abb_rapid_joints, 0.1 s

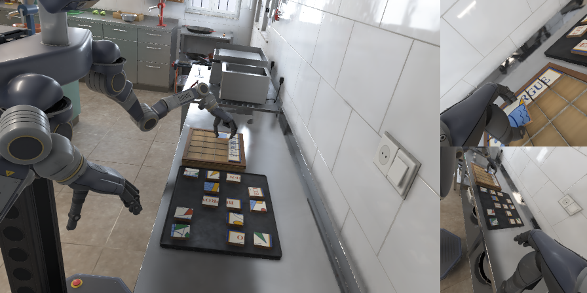R joints 102 61 -37 127 112 -114 -17, 243 -317 274, 0 0 -100, 74 67 0, 96, tips 15 -12 123, 21 106 124, 4 106 125, -13 107 122, -28 104 102. L joints 65 50 -24 55 56 -74 -55, 513 572 66, 14 -3 -99, -98 15 -14, 51, tips 15 -13 124, 24 -79 125, 7 -80 126, -10 -43 56, -22 -42 51. Torso joints 590. Base. Camera 434 -831 715, 4 89 -45, 99 2 12
T_ROB_R: MoveAbsJ [101.8,60.9,-36.9,126.7,112.3,-114.1,-16.7], vmax, fine, tool0;
T_ROB_R: g_MoveTo 96.0;
T_ROB_R: Set_thumb [15.0,-12.0,123.1];
T_ROB_R: Set_index [21.1,105.7,124.2];
T_ROB_R: Set_middle [4.0,106.3,125.3];
T_ROB_R: Set_ring [-12.5,106.7,121.6];
T_ROB_R: Set_little [-28.1,104.4,102.2];
T_ROB_L: MoveAbsJ [65.2,49.5,-24.5,55.0,55.6,-74.4,-55.1], vmax, fine, tool0;
T_ROB_L: g_MoveTo 51.2;
T_ROB_L: Set_thumb [14.8,-13.2,124.2];
T_ROB_L: Set_index [24.0,-79.2,125.4];
T_ROB_L: Set_middle [6.8,-79.6,125.6];
T_ROB_L: Set_ring [-10.0,-42.8,55.9];
T_ROB_L: Set_little [-21.9,-42.0,51.0];
Set_torso [590.4];
Set_base [0.0,0.0,0.0];

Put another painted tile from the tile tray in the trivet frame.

T_ROB_L: MoveAbsJ [65.8,49.9,-23.1,51.8,53.7,-69.8,-53.9], vmax, fine, tool0;
T_ROB_L: g_MoveTo 36.4;
T_ROB_L: Set_thumb [16.1,-27.6,122.4];
T_ROB_L: Set_index [23.6,-70.7,124.5];
T_ROB_L: Set_middle [6.5,-72.0,124.3];
T_ROB_L: Set_ring [-10.3,-42.2,56.0];
T_ROB_L: Set_little [-21.4,-41.5,51.3];
Set_base [0.0,0.1,0.0];
